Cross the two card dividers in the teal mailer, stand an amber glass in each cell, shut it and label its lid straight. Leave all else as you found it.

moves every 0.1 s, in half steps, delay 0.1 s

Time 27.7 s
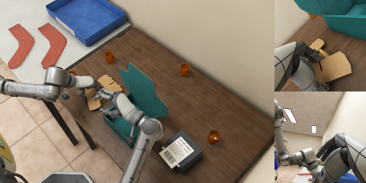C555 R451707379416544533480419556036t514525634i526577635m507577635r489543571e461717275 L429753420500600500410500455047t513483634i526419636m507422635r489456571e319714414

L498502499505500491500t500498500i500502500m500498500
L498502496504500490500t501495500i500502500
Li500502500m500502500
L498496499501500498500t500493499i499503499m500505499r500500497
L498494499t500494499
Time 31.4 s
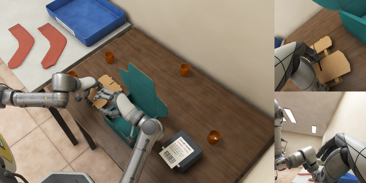C555 R451707379416544533480419556036t514525634i526577635m507577635r489543571e461718275 L432753419498600498432498427054t513486634i525415635m507417635r489456570e329722403

Lt500503500
hold
Lr500501501
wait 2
L501498498505512496500t500499500i500502500m500502500
L504496498507522493500i500501500m500501500
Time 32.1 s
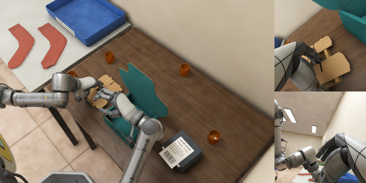C555 R451707379416544533480419556036t514525634i526577635m507577635r489543571e461718275 L432753419498600498432498427070t512492634i525406635m507407635r489457572e329722403

L501496498504518493500t500495500i500503500m500503500r500499498
Lt500499500i500501500m500501500r500499500
Lt500498500i500502500m500502500
Lt500501500i500499500m500499500r500500501
Lt500500499i500502500m500502500
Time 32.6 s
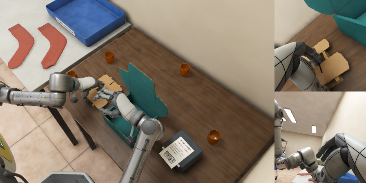C555 R451707379416544533480419556036t514525634i526577635m507577635r489543571e461718275 L432752419502600502424503435065t512490634i525409635m507409635r489456571e325720405

Lt501497500i500505500m500505500
Lt501495500
Lt501495500i500505500m500504500
Lt501496500
Lt500498500i500501500r500500499
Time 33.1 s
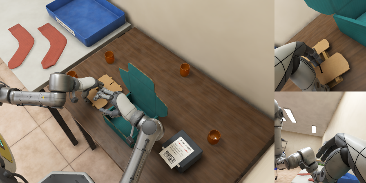C555 R451707379416544533480419556036t514525634i526577635m507577635r489543571e461718275 L433752419502600502424503435056t513486634i525414635m507414635r489456571e325720405

Lt500497500i500501500r500500497
Lt500495500i500502500m500503500r500500497
Lt500495500r500500497
Li500503500r500500497
hold
hold
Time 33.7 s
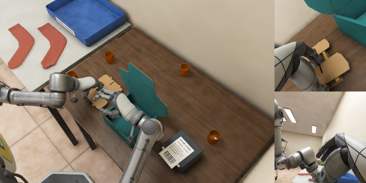C555 R451707379416544533480419556036t514525634i526577635m507577635r489543571e461718275 L433752419502600502424503435055t513486634i526414636m507415636r489456568e325720405

L500494500
L500490500
L498482499
L498474499
L498464499
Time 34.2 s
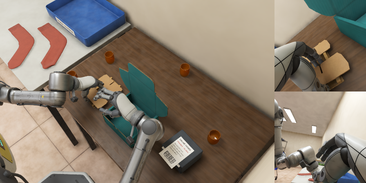C555 R451707379416544533480419556036t514525634i526577635m507577635r489543571e461718275 L433751419502600502424503435055t513486634i526415636m507415636r489456566e326720406

L498456499
L499450490496510495500e503488523
L503450480490520489500
L503458476487524487500
L502468473483526485500
